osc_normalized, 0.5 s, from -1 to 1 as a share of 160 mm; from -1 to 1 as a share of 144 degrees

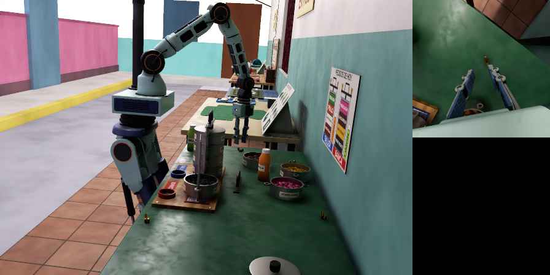R 439 178 73, -1 0 -100, 66 75 -1, 40. Base. Camera 496 -1684 548, -12 96 -25, 99 14 5

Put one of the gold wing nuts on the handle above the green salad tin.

[0.028, 0.103, -0.080, 0.000, 0.000, 0.010, 0.42, 0.000, 0.000, 0.000]
